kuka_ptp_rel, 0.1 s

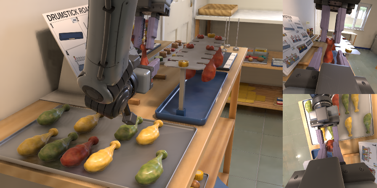R joints 64 10 -104 105 -56 -27 79, 273 95 217, -4 34 -94, 100 10 0, 21. L joints 14 46 -78 79 -3 58 17, 269 94 169, 10 -99 6, -99 -10 -5, 45. Torso joints 712. Base. Camera -89 808 397, 43 -83 -36, -89 -46 0

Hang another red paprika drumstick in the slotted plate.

R: PTP_REL {A1 -0.02, A2 0.08, A3 -0.02, A4 0.00, A5 0.05, A6 0.02, A7 -0.08}
R: GRIP(17.3)
L: PTP_REL {A1 -0.06, A2 0.24, A3 0.05, A4 -0.05, A5 0.01, A6 0.26, A7 -0.02}
